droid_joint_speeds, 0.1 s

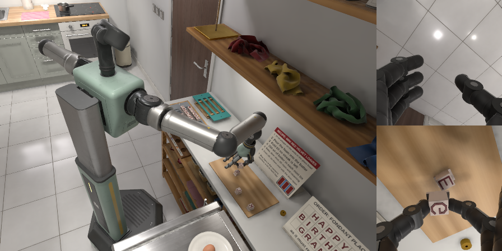R joints 75 84 -82 89 -85 1 -39, 402 -578 107, -4 4 -100, -68 73 6, 17, tips 0 -19 143, 23 85 143, 0 16 145, -23 85 142. L joints 50 98 -91 83 -50 9 0, 250 699 -4, -1 0 -100, -19 98 1, 40, tips 0 29 145, 23 -28 147, 0 -28 147, -23 -28 147. Torso joints 804. Base. Camera -474 -857 1104, 60 45 -66, 64 -76 6

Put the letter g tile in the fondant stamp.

[0.26, -0.33, -0.22, 0.29, -0.01, -0.05, 0.42, 0.98, 0.000, 0.000, 0.000, 0.000, 0.000, 0.000, 0.000, 0.000, 0.000, 0.000, 0.000, 0.000, 0.00, 0.01, 0.00, 0.01, 0.00, 0.00, 0.00, 0.68, 0.000, 0.000, 0.000, 0.000, 0.000, 0.000, 0.000, 0.000, 0.000, 0.000, 0.000, 0.000, 0.000, 0.000, 0.000, 0.00]
